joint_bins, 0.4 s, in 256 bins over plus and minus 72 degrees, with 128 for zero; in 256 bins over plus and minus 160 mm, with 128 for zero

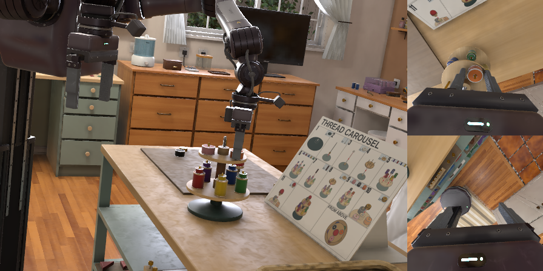R joints 6 127 -1 128 -69 32 132, 366 -354 339, -1 0 -100, 0 -100 0, 110. L joints 105 17 -119 83 -68 16 -13, 551 106 179, 0 1 -100, 21 -98 -1, 44. Torso joints 816. Base. Camera 914 -1335 542, -30 93 -22, 94 33 13

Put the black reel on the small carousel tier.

128 128 128 128 128 128 128 255 129 128 129 129 127 128 128 120 128 128 128 128
